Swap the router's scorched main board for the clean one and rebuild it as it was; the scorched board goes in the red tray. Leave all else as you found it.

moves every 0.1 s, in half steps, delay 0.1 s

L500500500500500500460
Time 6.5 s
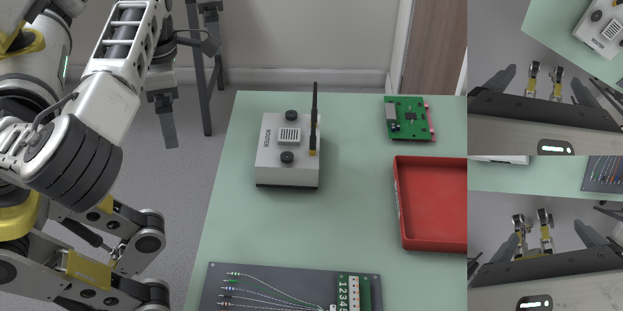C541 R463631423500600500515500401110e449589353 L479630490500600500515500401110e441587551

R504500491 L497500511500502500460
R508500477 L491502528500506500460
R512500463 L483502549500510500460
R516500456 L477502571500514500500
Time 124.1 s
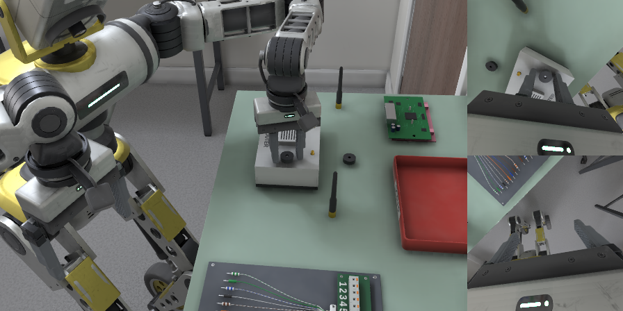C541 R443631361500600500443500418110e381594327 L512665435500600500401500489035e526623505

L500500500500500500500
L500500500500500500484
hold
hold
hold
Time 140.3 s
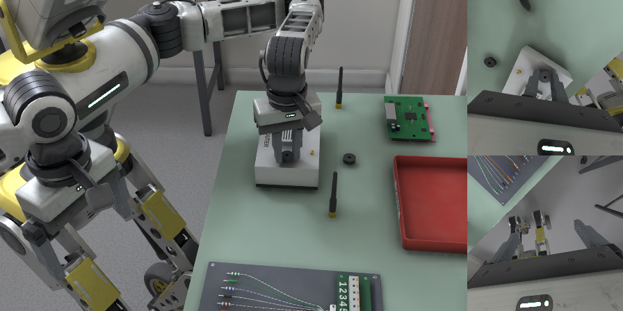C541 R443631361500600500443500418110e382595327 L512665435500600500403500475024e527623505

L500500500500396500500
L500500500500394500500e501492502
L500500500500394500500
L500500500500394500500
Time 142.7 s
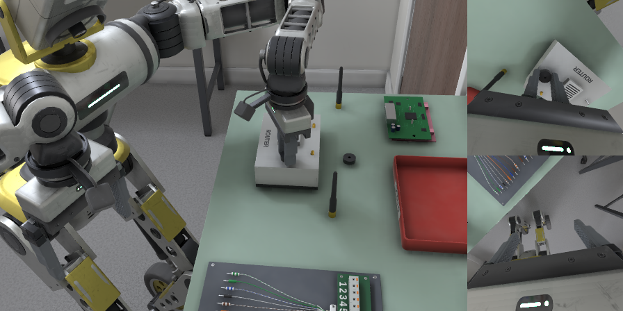C541 R443631361500600500443500418110e382595327 L512665435500600500455500589023e526618505

L500500500500462500500
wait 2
L500500500500500500500
hold
L500500500500500500512
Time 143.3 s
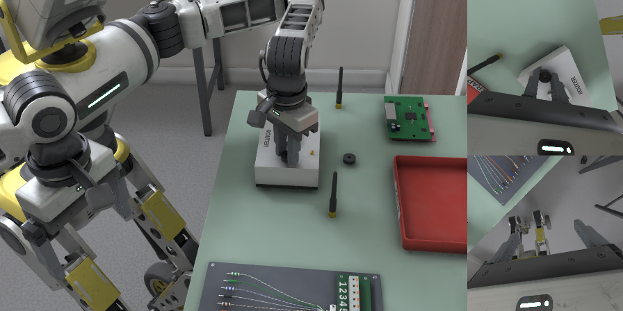C541 R443631361500600500443500418110e382595327 L512665435500600500441500581023e526617505

hold
hold
hold
L500500500500524500500
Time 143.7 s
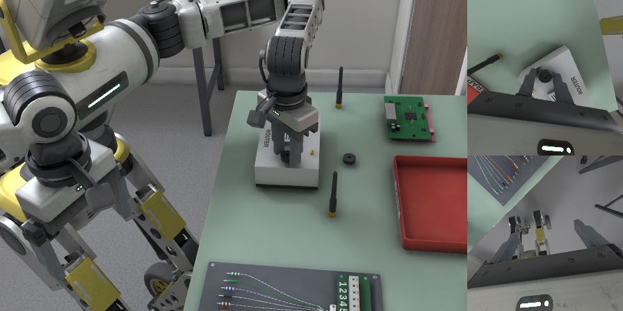C541 R443631361500600500443500418110e382595327 L512665435500600500441500581035e526617505

L500500500500566500500
L500500500500596500500
L500500500500604500500
L500500500500606500500
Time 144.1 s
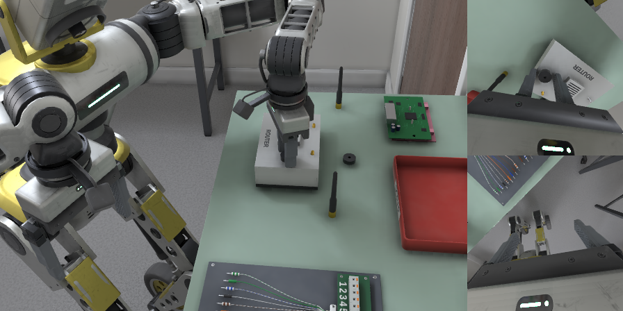C541 R443631361500600500443500418110e382595327 L512665435500600500500500600035e526619505

L500500500500606500500
L500500500500606500500e500498500
L500500500500606500500
L500500500500604500500
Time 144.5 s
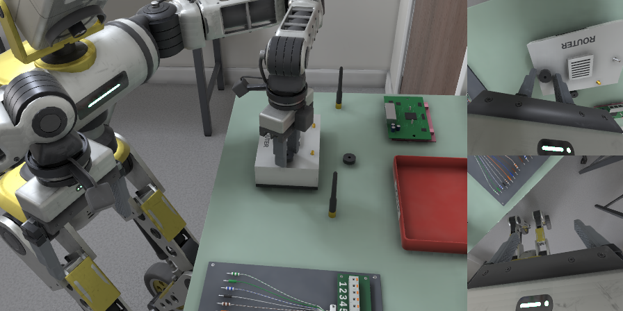C541 R443631361500600500443500418110e382595327 L512665435500600500572500569035e526619505

L500502500500606500500
L500500500498606501500
L500500500498606501500
L501500502500606500500e499498504
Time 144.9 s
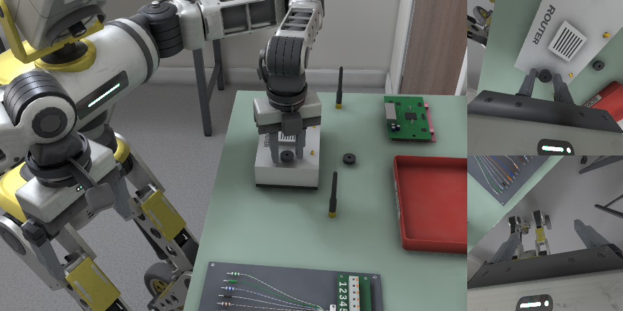C541 R443631361500600500443500418110e382595327 L512665435500600500600500496035e526621505

L500500500500606500500
L500500500500604500500
L500500500500604500500
L500500500500606500500
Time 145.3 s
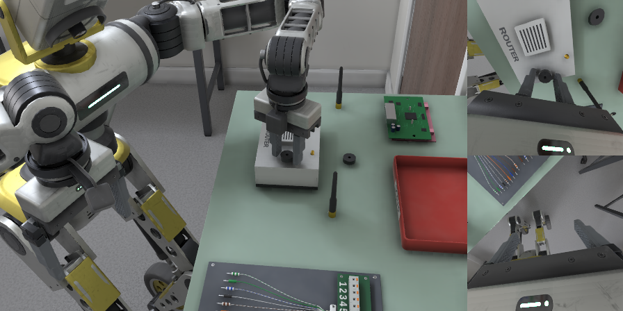C541 R443631361500600500443500418110e382595327 L512665435500600500567500426035e526621505

L500500500499606498500
L500500500499606498500e499500498
L500500500500606500500
L500502500500606500500
